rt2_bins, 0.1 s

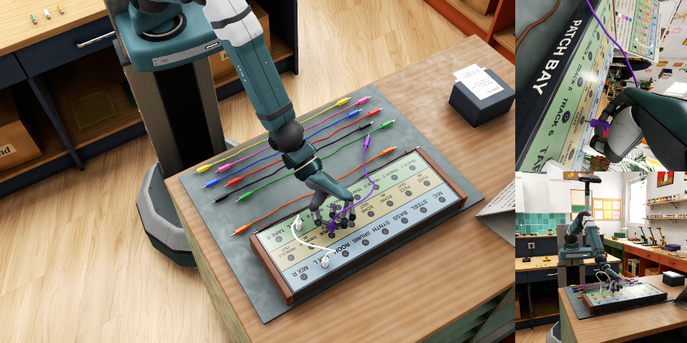R 740 168 91, 65 -37 -67, 49 87 0, 1, tips 17 35 106, 19 57 108, 6 45 63. Base. Camera 1245 -136 1147, -56 16 -81, 38 92 -7

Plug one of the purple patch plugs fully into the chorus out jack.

0 128 128 128 128 128 128 255 128 128 128 128 128 128 128 128 128 128 128 128
